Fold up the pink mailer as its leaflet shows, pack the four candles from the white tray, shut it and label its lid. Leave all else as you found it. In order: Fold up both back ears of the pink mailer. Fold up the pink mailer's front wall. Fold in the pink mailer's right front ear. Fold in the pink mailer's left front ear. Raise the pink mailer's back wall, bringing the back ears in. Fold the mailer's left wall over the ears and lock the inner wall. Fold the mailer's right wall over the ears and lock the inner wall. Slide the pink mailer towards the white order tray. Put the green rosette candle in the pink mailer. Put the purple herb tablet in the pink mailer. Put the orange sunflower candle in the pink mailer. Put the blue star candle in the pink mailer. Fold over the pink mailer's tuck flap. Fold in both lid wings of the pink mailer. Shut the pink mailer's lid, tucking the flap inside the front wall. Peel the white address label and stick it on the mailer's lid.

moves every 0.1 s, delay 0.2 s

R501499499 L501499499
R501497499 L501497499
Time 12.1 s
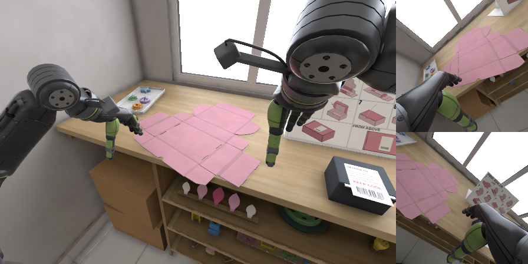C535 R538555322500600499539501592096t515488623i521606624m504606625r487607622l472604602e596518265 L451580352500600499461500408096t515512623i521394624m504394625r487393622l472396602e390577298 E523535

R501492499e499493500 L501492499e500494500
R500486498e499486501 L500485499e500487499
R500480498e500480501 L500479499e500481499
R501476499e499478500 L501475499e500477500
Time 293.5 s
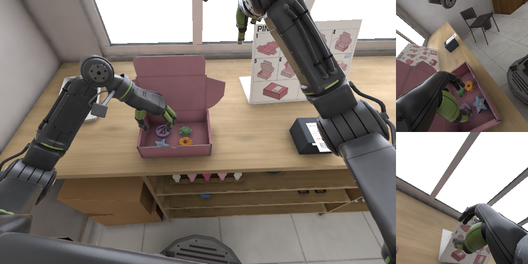C553 R530561383505594534513466593040t515519624i523574625m506575625r490540566l479539560e572569304 L469613340500600500400500493057t515489624i524418625m506417625r490460566l478461560e405599290 E508553

R501499499
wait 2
B496502505
B485507519
B471513536
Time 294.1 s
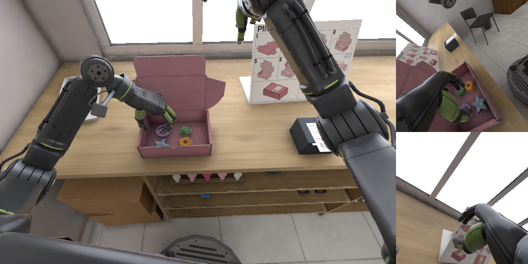C553 R530562383505594534513466593040t515519624i523574625m506575625r490540566l479539560e571569303 L469613340500600500400500493057t515489624i524418625m506417625r490460566l478461560e405599289 E508553

B461518548
B458520552
B463518546
B475512531
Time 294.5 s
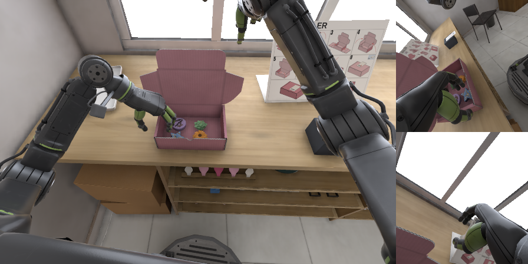C553 R530561382505594534513466593040t515519624i523574625m506575625r490540566l479539560e568569302 L469612338500600500400500493057t515489624i524418625m506417625r490460566l478461560e401599284 E508553

hold
hold
hold
hold
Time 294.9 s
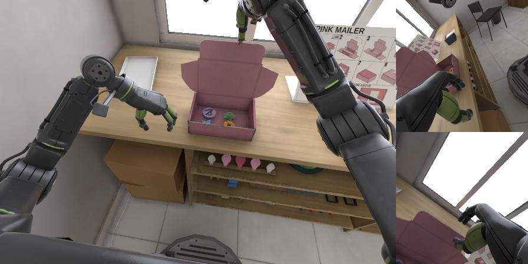C552 R532561384506594534513465593040t515519624i523574625m506575625r490540566l479539560e575569306 L471612341500600500400500493057t515489624i524418625m506417625r490460566l478461560e408599293 E508553

hold
hold
hold
hold
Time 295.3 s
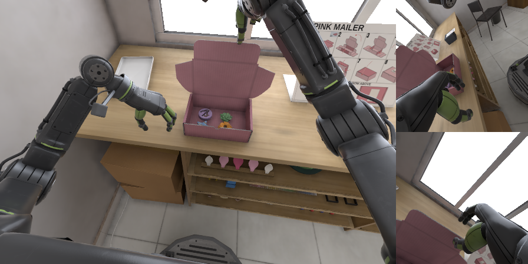C553 R530561383505594534513466593040t515519624i523574625m506575625r490540566l479539560e572569303 L469612339500600500400500493057t515489624i524418625m506417625r490460566l478461560e405599289 E508553

hold
hold
hold
L502497502500500499500
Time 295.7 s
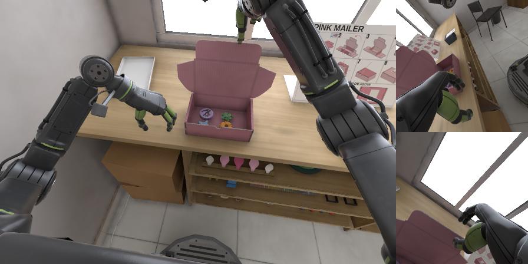C553 R530562384505594534513466593040t515519624i523574625m506575625r490540566l479539560e572569304 L469613340500600500400500493057t515489624i524418625m506417625r490460566l478461560e405599290 E508553

L508494512500499496500e501491510
L514491525500498494500e500482517
L516488535501496492500e500476521
L514485540502493491500e500474521
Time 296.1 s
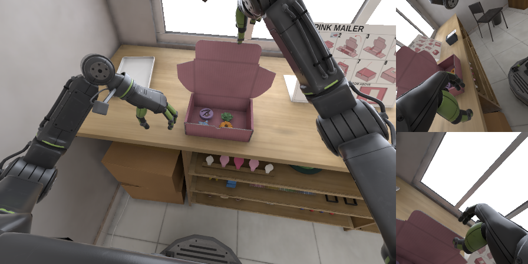C553 R530561383505594534513466593040t515519624i523574625m506575625r490540566l479539560e572569304 L472611344504600499400504492057t515489624i524418625m506417625r490460566l478461560e406595294 E508553

L508484539502492492500e500475518
L503486531502493494500e501480514
L501491518502495497500e500488508
L501496506
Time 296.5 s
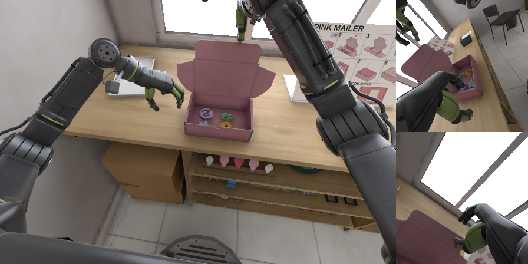C553 R530562383505594534513466593040t515519624i523574625m506575625r490540566l479539560e572569303 L477606361515599502403515483057t515489624i524418625m506417625r490460566l478461560e406585301 E508553

hold
hold
hold
hold
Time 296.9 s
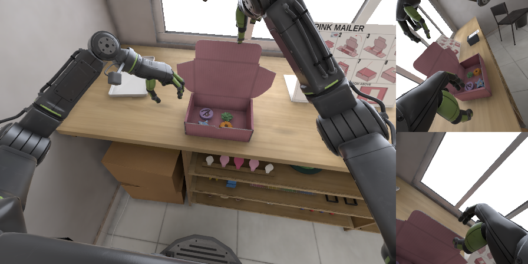C553 R530561383505594534513466593040t515519624i523574625m506575625r490540566l479539560e572568304 L477604364517599503403517480057t515489624i524418625m506417625r490460566l478461560e405584302 E508553

hold
L500499498
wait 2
L501499500499499499500t500499500i500501500m500501500
L500498504497494496500t500495500i500505500m500505500
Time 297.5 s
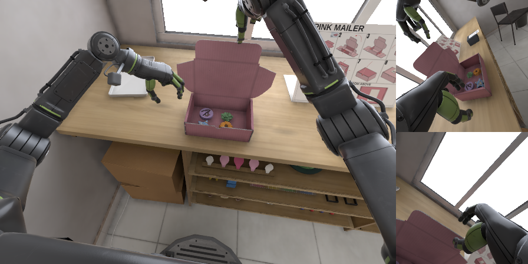C553 R530561383505594534513466593040t515519624i523574625m506575625r490540566l479539560e572568304 L477604364517599503403517480057t515489624i524418625m506417625r490460566l478461560e405584302 E508553

L499498507495489494500
L498498509493486493500t499495500i500505500m501505500
L498497510493485492500t500499500i500501500m500501500
L499496510494485492500t500494499i500503499m500503499r500500499l501500499
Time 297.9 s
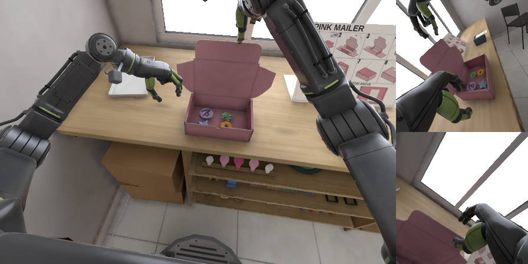C553 R530561383505594534513466593040t515519624i523574625m506575625r490540566l479539560e572568304 L477604367524597499409523466047t515484624i524423625m506422625r490460566l478461560e405585301 E508553

L499497509494486492500t500498500i500502500m500502500r501500500l501500500
L499498508493486492500t500493499i500504499m500504499r500500499l501500499
L499498509493486492500t500499500i500501500m500501500r500500501l500500501
L499497509493486492500t500502500i500499500m500499500
